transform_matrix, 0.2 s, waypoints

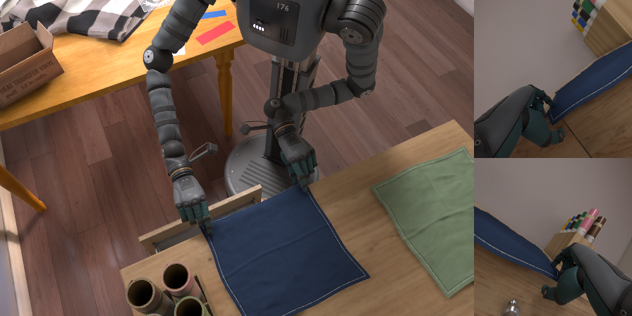R 543 52 870, 48 61 -63, 39 50 77, 25, tips 15 19 124, 16 75 125, 6 44 74, -10 40 66, -21 39 59. L 321 205 868, 45 55 -70, -46 -54 -71, 31, tips 16 -17 124, 16 -82 126, 6 -43 73, -10 -40 65, -21 -39 59. Camera 776 295 1779, -42 -26 -87, -49 87 -2
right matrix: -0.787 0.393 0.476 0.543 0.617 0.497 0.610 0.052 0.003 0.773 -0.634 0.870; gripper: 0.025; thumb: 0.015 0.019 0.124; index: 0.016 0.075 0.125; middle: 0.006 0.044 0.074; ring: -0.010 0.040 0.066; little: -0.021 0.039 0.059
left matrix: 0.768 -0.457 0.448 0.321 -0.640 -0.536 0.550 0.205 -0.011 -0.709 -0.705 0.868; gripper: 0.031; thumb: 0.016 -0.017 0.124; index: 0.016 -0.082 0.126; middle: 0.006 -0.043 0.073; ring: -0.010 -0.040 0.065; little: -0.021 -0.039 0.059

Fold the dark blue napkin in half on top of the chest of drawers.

right matrix: -0.786 0.363 0.501 0.551 0.619 0.467 0.631 0.059 -0.005 0.806 -0.592 0.868; gripper: 0.027; thumb: 0.015 0.017 0.124; index: 0.014 0.078 0.125; middle: 0.006 0.044 0.075; ring: -0.010 0.040 0.067; little: -0.021 0.039 0.060
left matrix: 0.769 -0.399 0.500 0.328 -0.640 -0.473 0.606 0.217 -0.005 -0.786 -0.619 0.867; thumb: 0.015 -0.016 0.124; index: 0.015 -0.080 0.126; middle: 0.006 -0.043 0.075; ring: -0.009 -0.040 0.066; little: -0.021 -0.039 0.060
